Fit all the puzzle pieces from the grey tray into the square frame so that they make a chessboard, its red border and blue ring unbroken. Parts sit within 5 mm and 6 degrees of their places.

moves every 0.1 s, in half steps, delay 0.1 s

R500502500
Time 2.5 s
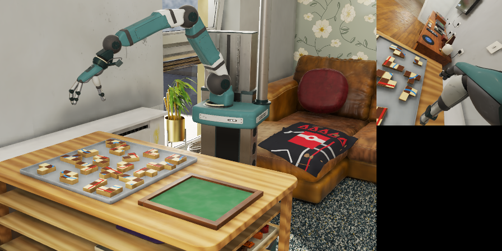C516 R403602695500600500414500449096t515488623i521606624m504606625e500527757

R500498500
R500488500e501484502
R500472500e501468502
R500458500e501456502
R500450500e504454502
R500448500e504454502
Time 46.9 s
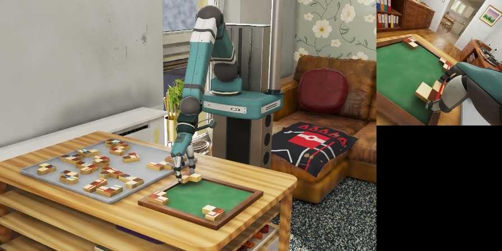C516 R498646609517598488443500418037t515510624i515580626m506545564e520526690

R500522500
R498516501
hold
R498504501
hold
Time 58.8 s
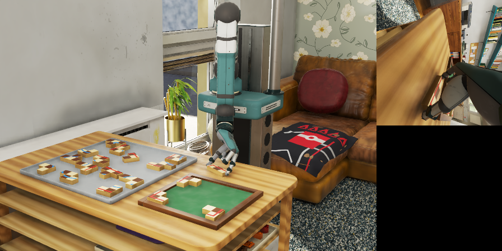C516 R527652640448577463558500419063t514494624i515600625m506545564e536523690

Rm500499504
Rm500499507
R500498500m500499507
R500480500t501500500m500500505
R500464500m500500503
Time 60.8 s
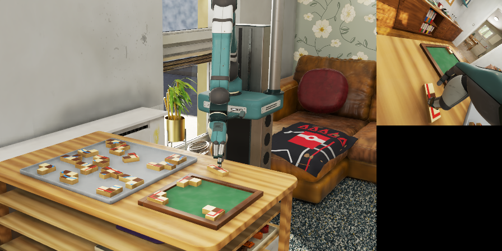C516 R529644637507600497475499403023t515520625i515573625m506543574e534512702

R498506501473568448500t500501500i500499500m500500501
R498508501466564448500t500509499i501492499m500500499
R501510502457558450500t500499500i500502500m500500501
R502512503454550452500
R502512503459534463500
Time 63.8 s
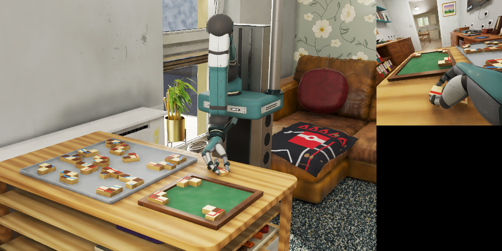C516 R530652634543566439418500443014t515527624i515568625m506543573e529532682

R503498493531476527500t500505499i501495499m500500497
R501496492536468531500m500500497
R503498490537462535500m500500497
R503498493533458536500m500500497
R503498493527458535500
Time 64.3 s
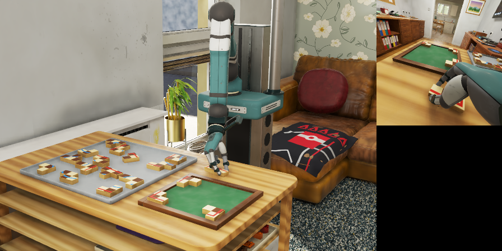C516 R530651634534589470435500424013t516527624i516568625m506544568e531522691

R504500495522460531500m500500497
R504492495512472521500
R502476499505490507500
R499462498497506495500
R496456498495514489500
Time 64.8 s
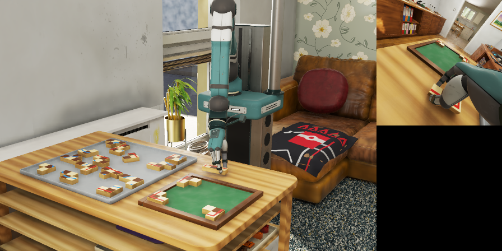C516 R530648634522597489454500411013t515527624i516568625m506544565e533517696

R485462476496514491500
R466474441497512495500
R450490415499510498500
R444500407500508500500
R451508420500506500500
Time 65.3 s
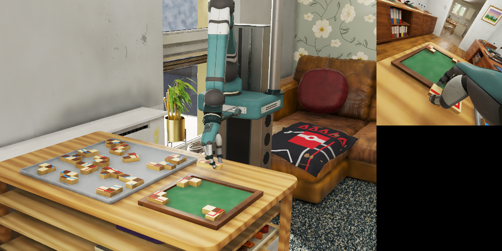C516 R523641621526595483445500417013t515527624i516568625m506544565e532515698

R463514441
R476516466498502501500
hold
R496504498
hold
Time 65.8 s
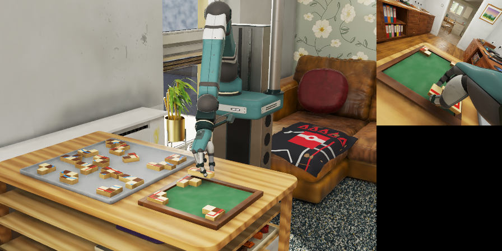C516 R517643610525595482443500418013t515527624i516568625m506544565e528522692

hold
R498504501
R500508503501498502500
R500512503
R500514500
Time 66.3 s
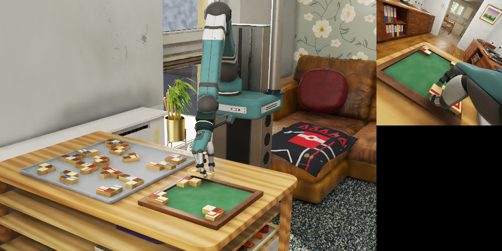C516 R517644610525595483443500418013t515527624i516568625m506544565e528522692

R500516500
R500516500
R499512498
R498508497
R499508498
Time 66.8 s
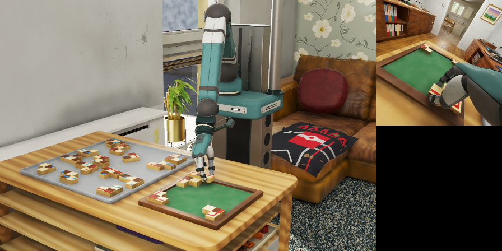C516 R517647610524595483443500417013t515527624i516568625m506544565e527524690

R498512501
R498510501
R498506501
R498504501
hold
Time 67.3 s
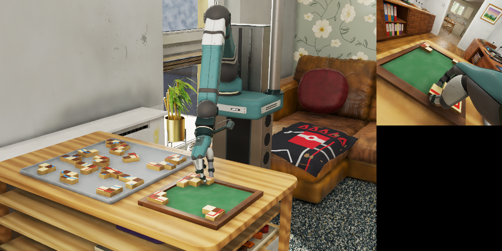C516 R516648610524595483443500418013t515527624i516568625m506544565e527525689

hold
hold
Rt501503500i500498500
Rt499500500i500499500
Rt500498500i500502500
Rt500497500i500502500
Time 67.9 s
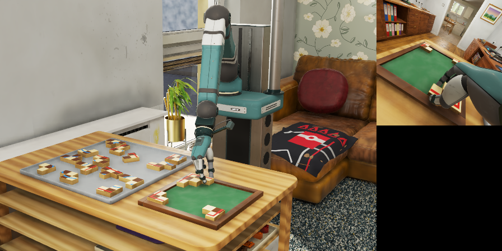C516 R516649610524596483443500418014t515527624i516569625m506544565e527525689

hold
Ri500500499
Ri500499500
hold
R500490500
R500468500
R485452513502500503500t500498500i500501500m500500504
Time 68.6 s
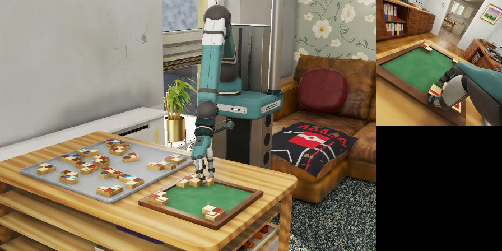C516 R516648610524596483443500418017t515524624i516569625m506544565e527525689

R457452540506500508500i500502500m500500506
R430462564508500511500t500498500m500500506
R412474580510500515500m500500505
R402484587513500515500m500500504
R397492590514500517500
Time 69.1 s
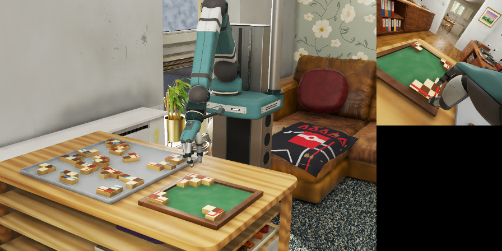C516 R504637621517598488443499418020t515522624i516571625m506543572e524515700

R397496593513500518500
R395498594513502518500
R392500594513502518500
R392504594513502518500
R392506594513502518500
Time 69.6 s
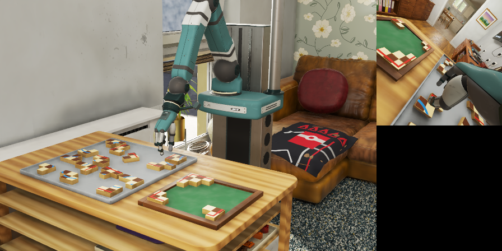C516 R478635645502600498443500418020t515522624i516571625m506543574e516510712

R393508595513504518500
R393512595513504518500
R392516596514504517500
R392520594514504517500
R396526591513504518500
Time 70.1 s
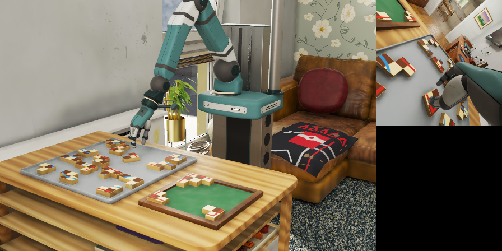C516 R452637668488599509441500420020t515522624i516571625m506543574e506511719

R413532579510504515500
R438536558508502511500
R463532534
R484518516502500503500
R495506506
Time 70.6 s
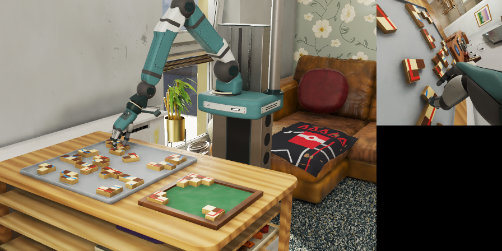C516 R433644684478596517439500421020t515522624i516571625m506543574e495516722

hold
hold
R498512501
R500520503
R498530501
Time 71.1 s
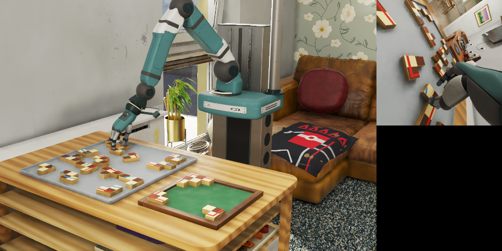C516 R432645685477596518439500421020t515522624i516571625m506543574e494517722

R500532500
R500522500
hold
hold
hold
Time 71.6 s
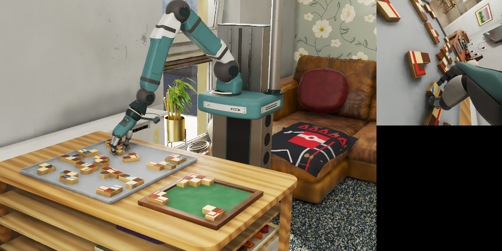C516 R432650685477596518439500421020t515522624i516571625m506543574e491520720

hold
hold
R502502499
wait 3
Rt500505500i499496500
hold
Ri500496500
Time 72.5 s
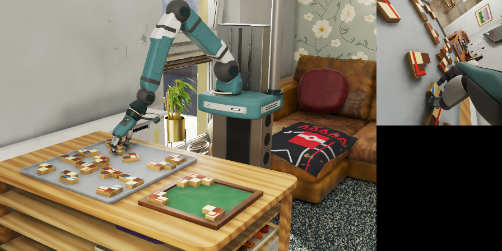C516 R432650685477596518439500421019t515523624i515571625m506543574e491520720

Rt500504500i500495500
Rt500502500i500498500
Rt501505499i501494499m500500498
R498502501497508495500t500506498m500500497
R496502501488522486500t500508498i501492498m500500497
R494502502482536481500m500500497
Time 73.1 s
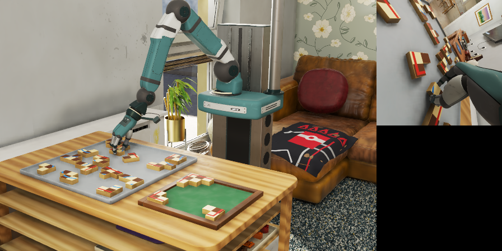C516 R432650685479596517437500422013t515527624i515567626m506543572e491520720

R495502503477544477500m500500497
R496502505472548478500t501507499m500500497
R495502506470550482500
R496504508470550485500m500500497
R497504507468550486500
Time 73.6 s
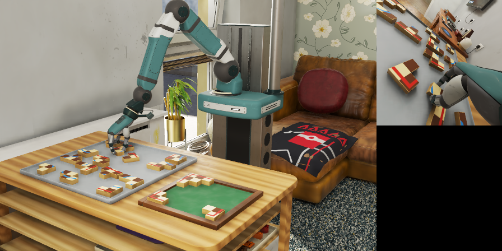C516 R432650685500600500413500451013t515527624i515567625m507543568e490520722

R500504507467548489500
R501506509464548491500m500501498
R501506509464544494500
R500506507466538497500
R501498504480522499500
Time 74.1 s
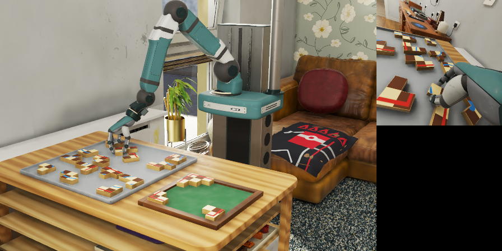C516 R432651686503595469400500492014t515527624i515567625m507544564e488521723

R501484502500500500500
R500466493518478502500
R503452480532460504500
R518450456531454505500
R542458421517460503500
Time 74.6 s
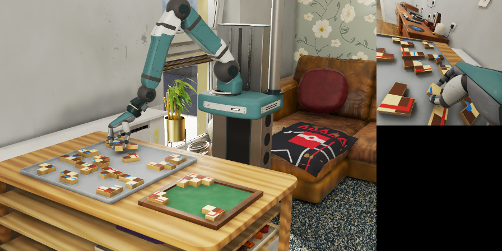C516 R432644685503596472401499487014t515527624i515567625m507544564e492517725

R558472392506466501500
R565482380502470499500
R565490378499472498500
R567492377499472498500
R570496374499472498500
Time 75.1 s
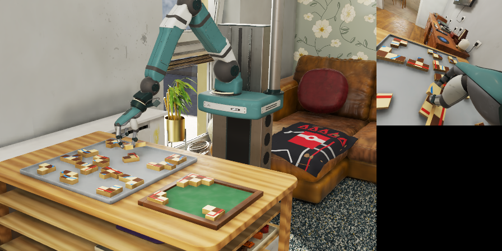C516 R445637661509598482410500457014t515527625i515567625m507544564e502514717

R570500374499472498500
R569502375497474500500
R569504375497476500500
R570504377497476500500
R570506377500476500500
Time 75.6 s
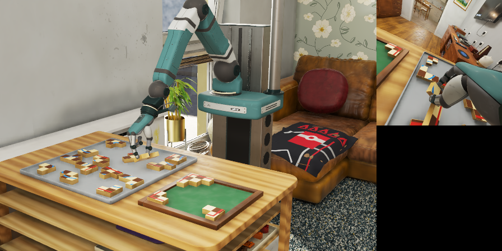C516 R462636630513598484422500437014t515527624i515567625m507544564e508518705

R570508377500478500500
R570512377499480498500
R569518380497482500500
R565522385497482500500
R555526402498486501500
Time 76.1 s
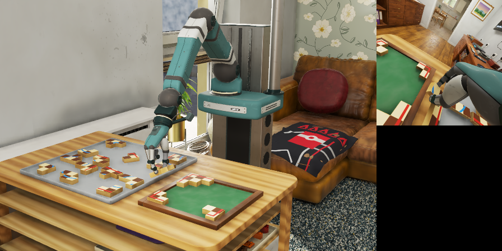C516 R479638599516598487436501423014t515527624i515567625m507544564e514529690

R539530431497490500500
R523526459
hold
R502506496500500500500
hold
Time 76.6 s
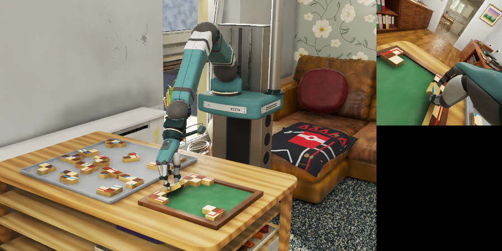C516 R488644584517598488442500419014t515527625i515567625m507544564e516540681

hold
R500506500
R498508501
R498510501
R498512501
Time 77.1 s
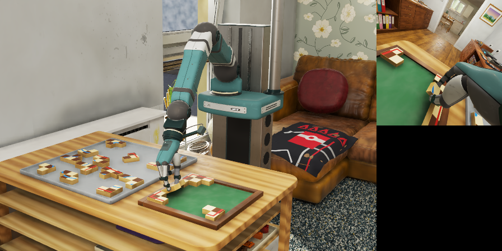C516 R488644584517598488442500419014t515527625i515567625m507544564e516540681

R498514501
R500514500
R499510498
R499506498
hold
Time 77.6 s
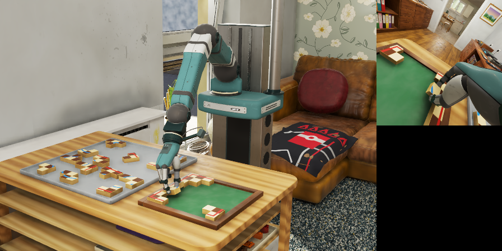C516 R488647584517598488442500419014t516527625i515567625m507544564e516542680

R501502502t501508498i500495499
hold
R500502500
hold
hold
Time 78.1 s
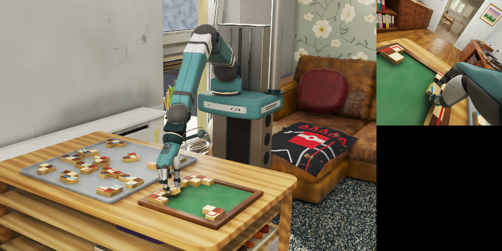C516 R488647584517598488442500419014t516527624i515567625m507544564e516542680

R500504500
R500506500500498500500
R500514503501498502500
R498520504501498502500
R498518504
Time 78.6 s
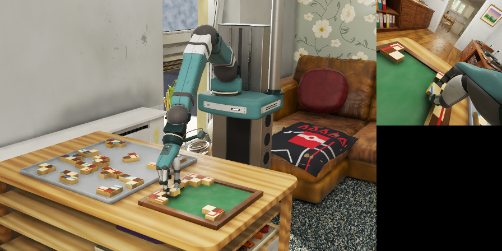C516 R488648584516598489443500418014t516527624i515567625m507544564e516542680

hold
Rt499507499i501493499
hold
Rt499505499i501495499
R500502500t500502499i500498499
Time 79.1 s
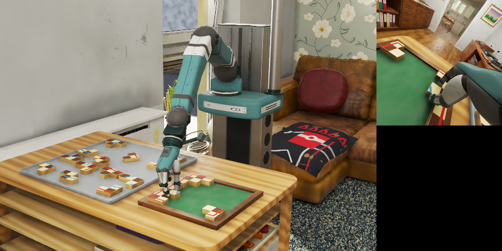C516 R488649584516598489443500418014t517527624i515568626m507544564e516543679

Rt500499500i500501500
Rt500497500i500503500
Rt500495500i500505500
Rt499483500i500516500m500499505
Rt499482500i500517500m500499507
Ri500512500m500499507
Rm500500505
